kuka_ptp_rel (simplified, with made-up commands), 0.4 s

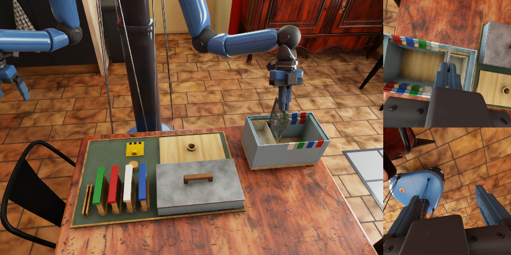R joints 29 -3 116 0 -113 -29, 364 -376 202, 0 0 -100, 0 -100 0, 94. L joints 62 16 98 23 -94 -44, 398 624 267, 49 9 -87, 20 -98 1, 3. Torso joints 817. Base. Camera 1110 353 843, -71 -4 -70, -8 100 2

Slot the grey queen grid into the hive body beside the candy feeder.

L: PTP_REL {A1 -0.10, A2 -0.14, A3 -1.31, A4 -0.08, A5 1.38, A6 -0.48}
L: GRIP(0.0)
